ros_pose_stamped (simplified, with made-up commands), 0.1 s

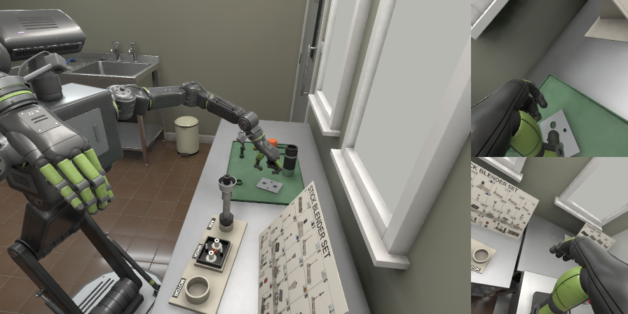R 392 -243 443, 0 0 -100, 100 0 0, 96, tips 15 -12 123, 21 106 124, 4 106 125, -13 107 122, -28 104 102. L 533 442 98, -1 0 -100, -100 7 1, 25, tips 17 -19 107, 16 -74 107, 6 -44 74, -10 -40 66, -22 -39 60. Base. Camera 757 -478 721, -32 80 -51, 92 39 3
right_pose: {position: {x: 0.3920, y: -0.2428, z: 0.4430}, orientation: {x: -0.707, y: -0.707, z: 0.000, w: 0.001}}
right_gripper: {position: 0.0960}
right_thumb: {thumb_x: 0.0149, thumb_y: -0.0120, thumb_z: 0.1231}
right_index: {index_x: 0.0211, index_y: 0.1056, index_z: 0.1242}
right_middle: {middle_x: 0.0039, middle_y: 0.1063, middle_z: 0.1253}
right_ring: {ring_x: -0.0125, ring_y: 0.1067, ring_z: 0.1216}
right_little: {little_x: -0.0282, little_y: 0.1044, little_z: 0.1022}
left_pose: {position: {x: 0.5326, y: 0.4416, z: 0.0980}, orientation: {x: 0.682, y: -0.731, z: 0.000, w: 0.004}}
left_gripper: {position: 0.0248}
left_thumb: {thumb_x: 0.0167, thumb_y: -0.0194, thumb_z: 0.1067}
left_index: {index_x: 0.0164, index_y: -0.0745, index_z: 0.1075}
left_middle: {middle_x: 0.0061, middle_y: -0.0440, middle_z: 0.0743}
left_ring: {ring_x: -0.0100, ring_y: -0.0402, ring_z: 0.0659}
left_little: {little_x: -0.0217, little_y: -0.0386, little_z: 0.0597}
base: {forward: 0.0000, left: 0.0000, turn_left: 0.000}

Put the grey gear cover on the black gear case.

right_pose: {position: {x: 0.3922, y: -0.2427, z: 0.4432}, orientation: {x: -0.707, y: -0.707, z: 0.000, w: 0.001}}
left_pose: {position: {x: 0.5399, y: 0.4710, z: 0.0608}, orientation: {x: 0.678, y: -0.735, z: 0.000, w: 0.003}}
left_gripper: {position: 0.0247}
left_thumb: {thumb_x: 0.0165, thumb_y: -0.0189, thumb_z: 0.1063}
left_index: {index_x: 0.0164, index_y: -0.0741, index_z: 0.1076}
left_middle: {middle_x: 0.0061, middle_y: -0.0441, middle_z: 0.0742}
left_ring: {ring_x: -0.0100, ring_y: -0.0402, ring_z: 0.0654}
left_little: {little_x: -0.0215, little_y: -0.0386, little_z: 0.0597}
base: {forward: 0.0000, left: -0.0001, turn_left: 0.000}
